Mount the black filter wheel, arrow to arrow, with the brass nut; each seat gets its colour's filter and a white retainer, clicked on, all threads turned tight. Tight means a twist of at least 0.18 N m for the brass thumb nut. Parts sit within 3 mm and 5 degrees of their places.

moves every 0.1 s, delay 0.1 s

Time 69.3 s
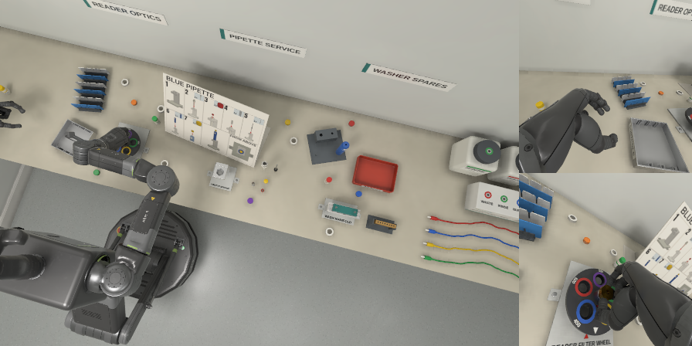C580 R360822342500600500556500583012t518528606i518566608m507545562r490542556l478542551e420772292 L265803361567574496493501400046t515484624i523423625m506423625r490460566l479461559e210756265

R501500500500469500500t499497499i500501499
R502500500500455500500t499497500i500502499e537491487
R502499500500446500500t498495500i499505499m500499504r500500503l501498502
R501498500500444501500m500498507r500499503l500499503
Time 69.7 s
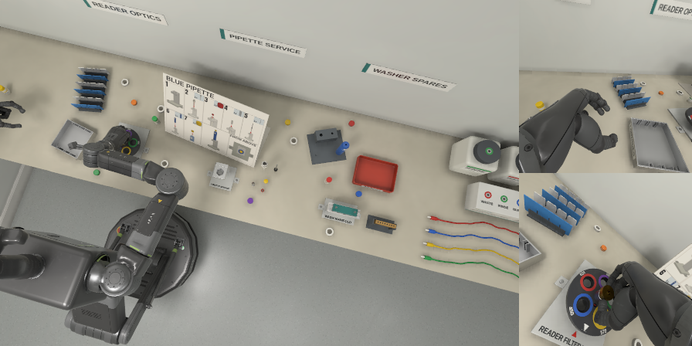C580 R360822343501600500515500599017t518525606i517568607m507545562r490542556l478542551e429770289 L265804362567574496493500400046t515484624i523423625m506423625r490460566l479461559e210756265

R500498500500446501500t499498500i499502500m500499509r500498507l501498506e530492484
R500498500500448501500m500499507l500499504e521485489
R500499501500452501500t500501500m500500505
R501498501500456501500r500500502l500500502
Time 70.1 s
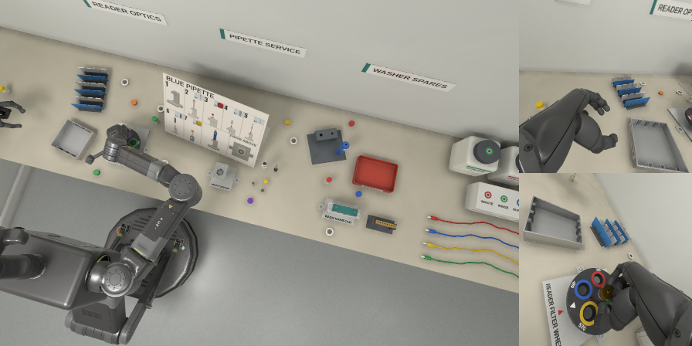C580 R360822343501600500440501580020t516522606i517571607m507543572r490540563l478540557e442764283 L265803361567574496493501400046t515484624i523423625m506423625r490460566l479461559e210756265

R500499500500459501500r500500502
R500498500500459501500r500500502
R500499500500459501500r500500502l500500501
R500499500501456500500
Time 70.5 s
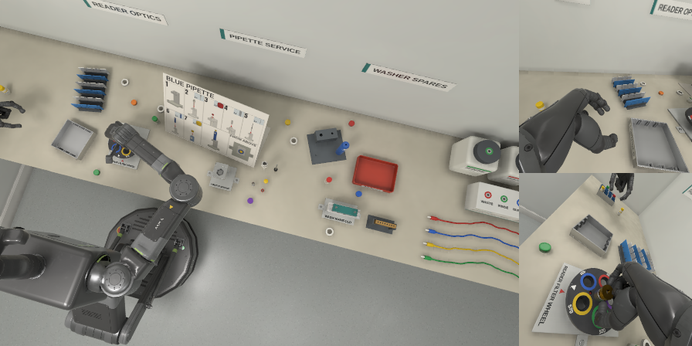C580 R360822343501600500410501544019t517523606i517571607m507543574r490540565l478540558e441766283 L265803361567574496493501400046t515484624i523423625m506423625r490460566l479461559e210756265

R499499499501451500500
R499499499500446500500l501499501
R499499499500444500500
R499499498500449501500
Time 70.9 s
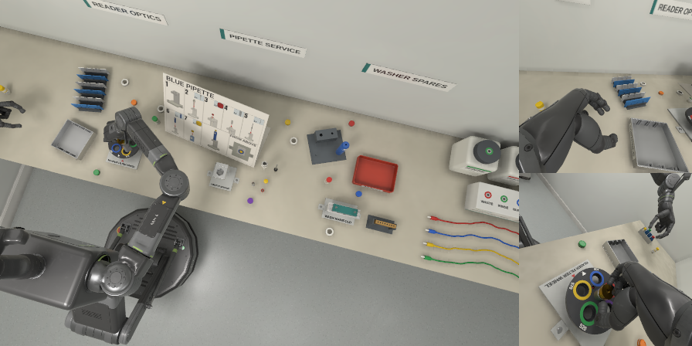C580 R360822344500600500402500479019t517523606i517571607m507543574r490540566l479539559e430772289 L265803362567574496493501400046t515484624i523423625m506423625r490460566l479461559e210756265

R499498498500468501500
R501498498500487500500
hold
hold
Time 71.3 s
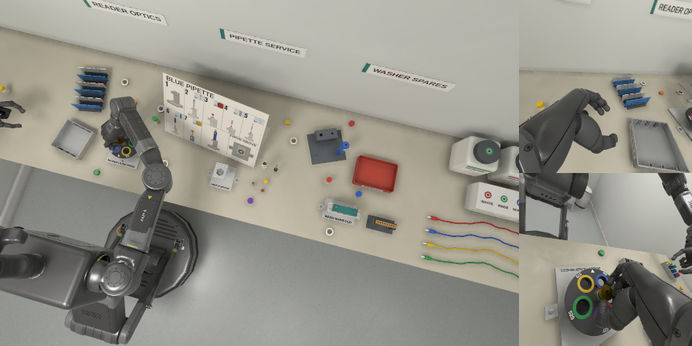C580 R359822343499600500417499445019t517523606i517571607m507543574r490540566l479539559e416771294 L264804362567574496493500400046t515484624i523423625m506423625r490460566l479461559e210756265

hold
hold
R499499499500502499500t501504500i501497500
R500499499500504499500t501505500i501495500
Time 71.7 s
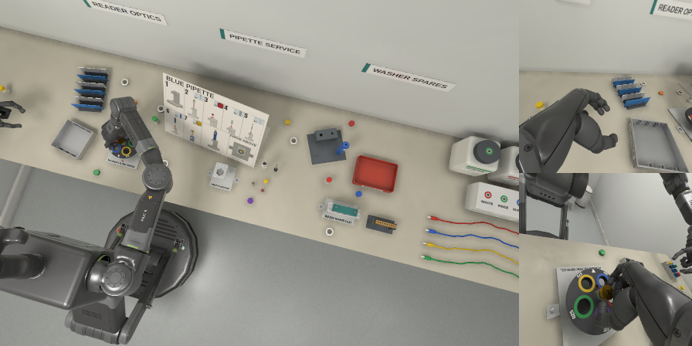C580 R359822343499600500417499445019t517523606i517571607m507543574r490540566l479539559e416771294 L265803362567574496493501400046t515484624i523423625m506423625r490460566l479461559e210756265

R500499499500506499500
R501499499500511500500i500496500
R501500499501528500500t500500499e531501489
R503500499501546500500t500507497i501492497m500500498r500501498l500501498
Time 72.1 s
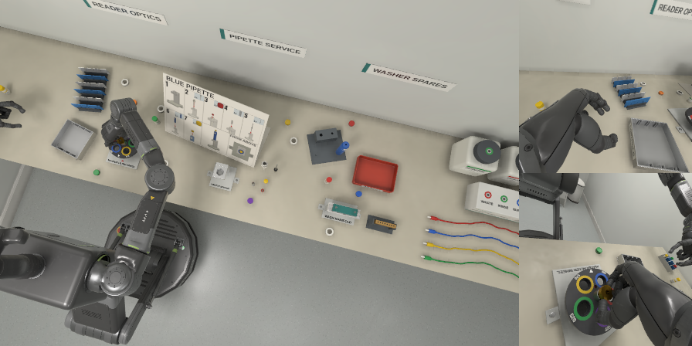C580 R359822344501600500411500455013t517527607i518566608m507543574r490540566l479539559e418771293 L265803362567574496493501400046t515484624i523423625m506423625r490460566l479461559e210756265

R503499498500554500500t501514494i502486493m500500497r500500497l500500497e551496479
R503499498500554501500t502516493i503484491m500500497l501500497e543487481
R502498498500549501500t503517493i504483491m500500497r500500497l501500498
R502498498501545501500i503483492m500500497r500500497l501501498
